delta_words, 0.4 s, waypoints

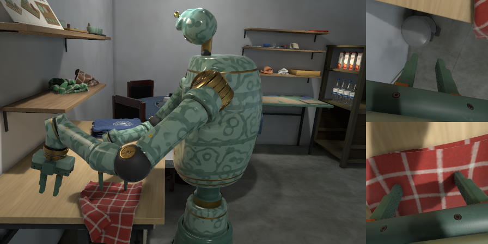R -264 583 1061, 0 100 -1, 100 0 2, 90. L -397 453 786, -21 98 0, 98 21 4, 31. Base. Camera 1397, 1 26 97, 100 -5 0

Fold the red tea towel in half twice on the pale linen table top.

R near 40 tipaway 0 L left 1 near 1 cw 1 B500500500
